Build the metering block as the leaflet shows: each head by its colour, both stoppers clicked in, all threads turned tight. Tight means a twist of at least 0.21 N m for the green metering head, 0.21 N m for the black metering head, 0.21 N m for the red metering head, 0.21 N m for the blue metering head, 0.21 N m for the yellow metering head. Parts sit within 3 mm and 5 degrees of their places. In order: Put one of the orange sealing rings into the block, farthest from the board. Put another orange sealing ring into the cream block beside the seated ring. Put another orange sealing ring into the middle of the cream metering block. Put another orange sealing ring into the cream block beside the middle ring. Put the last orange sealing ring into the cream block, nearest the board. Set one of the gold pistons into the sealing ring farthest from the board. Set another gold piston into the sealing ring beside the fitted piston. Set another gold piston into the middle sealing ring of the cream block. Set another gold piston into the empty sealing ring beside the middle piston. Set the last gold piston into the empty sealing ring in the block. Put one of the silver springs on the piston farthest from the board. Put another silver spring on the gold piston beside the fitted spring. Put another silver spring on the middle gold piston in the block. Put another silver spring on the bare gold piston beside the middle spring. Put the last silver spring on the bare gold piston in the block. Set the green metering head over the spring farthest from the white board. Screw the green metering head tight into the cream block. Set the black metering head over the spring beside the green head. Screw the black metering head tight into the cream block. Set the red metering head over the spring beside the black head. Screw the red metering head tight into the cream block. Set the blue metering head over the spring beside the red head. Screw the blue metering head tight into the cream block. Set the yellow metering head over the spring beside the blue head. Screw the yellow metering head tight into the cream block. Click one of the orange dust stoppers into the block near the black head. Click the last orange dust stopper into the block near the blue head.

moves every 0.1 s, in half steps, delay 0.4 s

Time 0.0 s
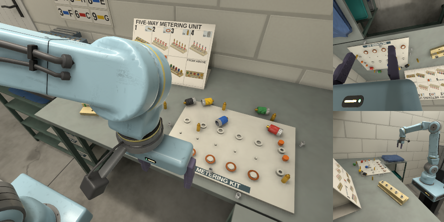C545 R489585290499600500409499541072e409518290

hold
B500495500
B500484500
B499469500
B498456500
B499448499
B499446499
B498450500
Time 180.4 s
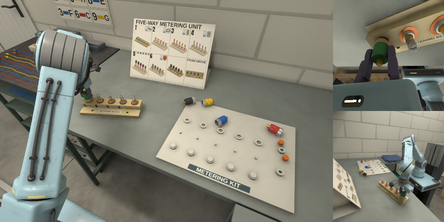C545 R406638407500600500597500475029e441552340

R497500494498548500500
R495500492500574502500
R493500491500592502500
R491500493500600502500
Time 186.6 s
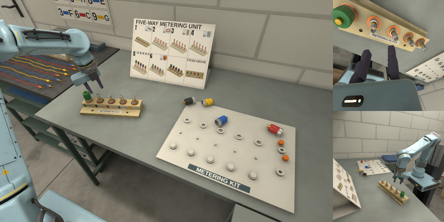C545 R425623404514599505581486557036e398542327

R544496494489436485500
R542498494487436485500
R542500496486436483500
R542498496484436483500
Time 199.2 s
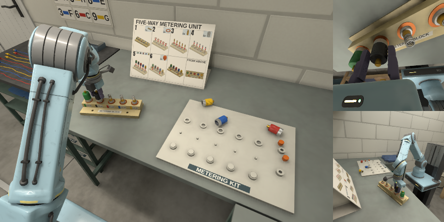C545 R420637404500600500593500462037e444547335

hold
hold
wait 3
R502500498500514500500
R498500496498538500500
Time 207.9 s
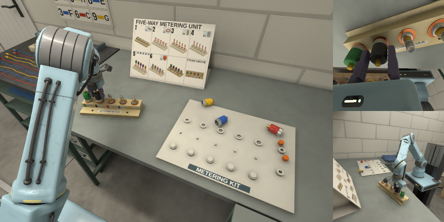C545 R420637405500600500598500481037e446549336

hold
hold
hold
hold
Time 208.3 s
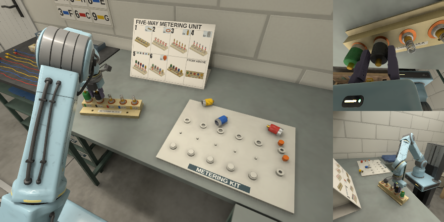C545 R420637405500600500598500482034e446549336

hold
R502500498500516500500
R499500494500540500500
R495500492500568500500
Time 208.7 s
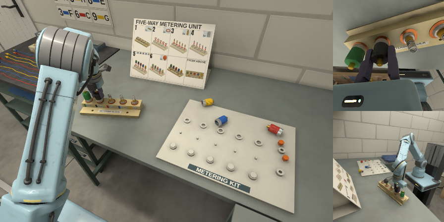C545 R420637406500600500598500483028e446549336

R493500491500590502500
R491500491500604502500
R489500493500606502500
R488500495500606502500
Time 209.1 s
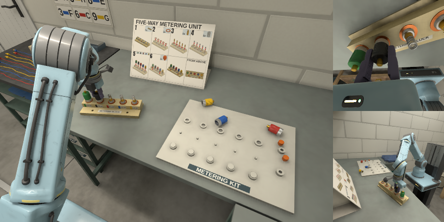C545 R420637405500600500593500463028e445548336

R486500497500604502500
R486500501502606502500
R486500503502610504500
R487500507502612504500
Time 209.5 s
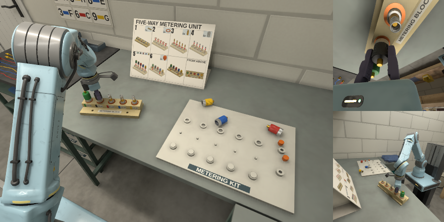C545 R418637403501600500549499413028e438545335

R487500509502610502500
R489500511502610502500
R491500513502610502500
R495500514502612502500
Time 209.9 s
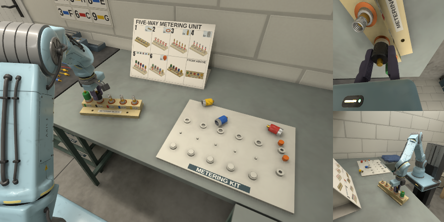C545 R415637403500600499460499408028e430544334

R497500516502612502500
R501500516500610500500e458510506
R503500516500610502500
R507500513502610502500
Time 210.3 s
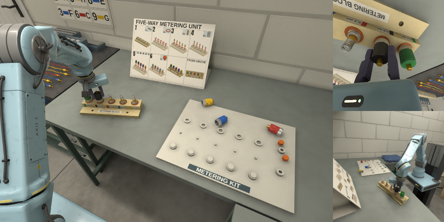C545 R413637405500600499405500469028e422544335

R509500511500610502500
R511500509500610502500
R513500507500610502500
R514500505500610502500
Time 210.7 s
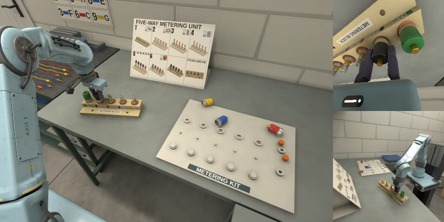C545 R413637408500600499414500551028e413546336

R514500501502610502500
R514500499502610500500
R514500495500610500500
R511500493500610502500
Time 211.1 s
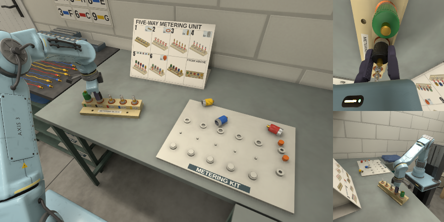C545 R415637410500600499481501598028e407549337

R509500489500610500500
R507500487500610500500
R505500486500610500500e451522496
R501500486500612500500
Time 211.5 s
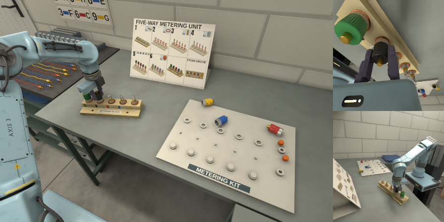C545 R418637409500600499561501579028e400551338

R499500486500612500500
R497500488500592500500
R497500492500550500500
hold
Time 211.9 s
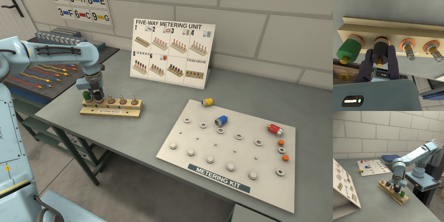C545 R420637407500600500600500507028e391555337

hold
R500500500500500500510
R502500500500500500509
R504500498
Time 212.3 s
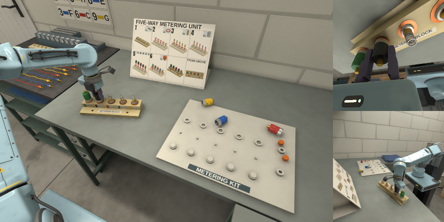C545 R419637405500600500589500455028e383560337

R508500497500494500500
R506500501500474500500
R505500508500450500500
R503500512500422500500
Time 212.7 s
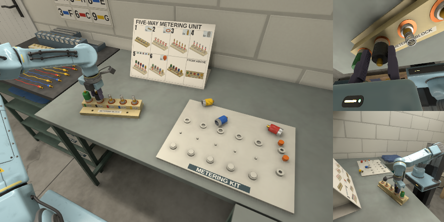C545 R419637405500600500589500454037e382560337

R501500516500400500500
R498498518500392500500
R493500517500390500500
R491500515500392500500
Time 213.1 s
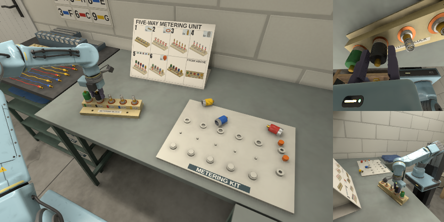C545 R421637405500600500598500480037e385558337

R489500513502390500500
R487498509500390500500
R484498505500390498500
R482500504500392498500
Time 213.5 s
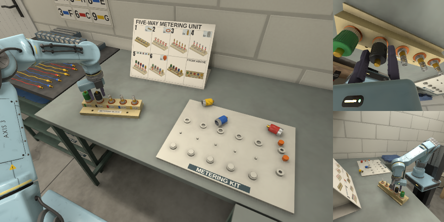C545 R420637409500600499582500558037e395554338

R482502500500392500500
R484500497500390500500
R485498493500390498500
R487500489500392498500
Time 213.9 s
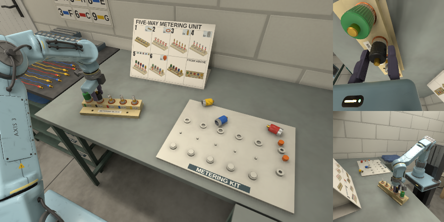C545 R417637411500600500511500599037e403551338

R489502487500390500500
R493500485500390500500
R494500482500392498500
R498500482500390498500
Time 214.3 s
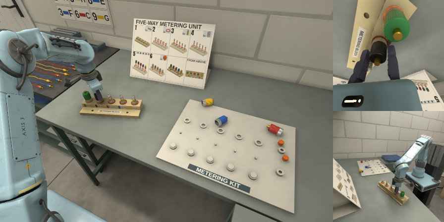C545 R413637410500600500434500575037e409548337

R502500482500390500500
R507500483500390500500
R509500485500392498500
R511500489500392498500
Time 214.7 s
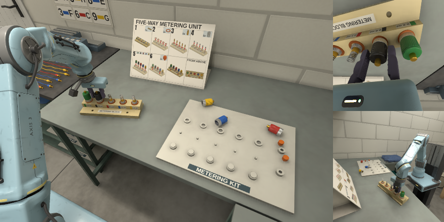C545 R412638407500600500401500511037e417545335

R513500491500390500500
R515500493500390500500
R518500496500392498500
R518502500500392498500
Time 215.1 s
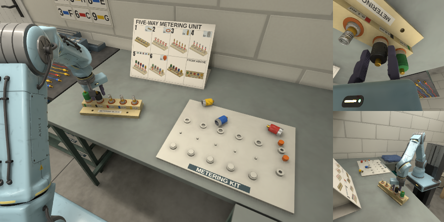C545 R413637403500600500433500426037e425543334

R516502503500394500500
R515500507500396500500
R513500509500398498500
R509500509500420500500
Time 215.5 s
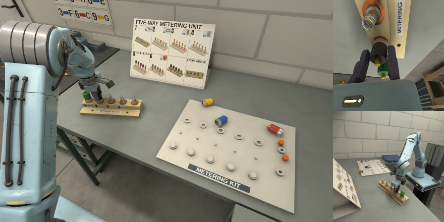C545 R417637402500600500510500400037e434544333

R503500508500446500500
R501500506500468500500
R498500504500480500500
R500500502500490500500
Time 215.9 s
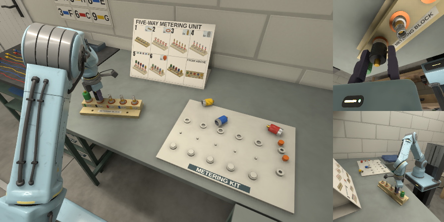C545 R420638403500600500576500436037e442546334

hold
R500500500
hold
R500500500500500500483
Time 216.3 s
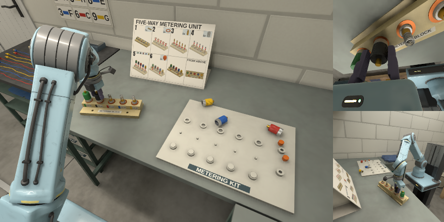C545 R420638404500600500589500455037e444548335

hold
hold
hold
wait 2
R504500498500502500500
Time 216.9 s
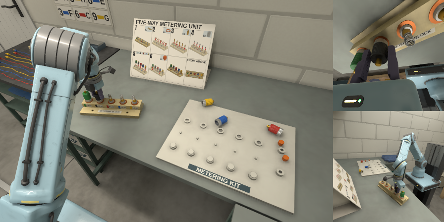C545 R420637404500600500590500455035e445548336

R502500498500522500500
R498500496500546500500
R493500495500572500500
R491500493500594502500
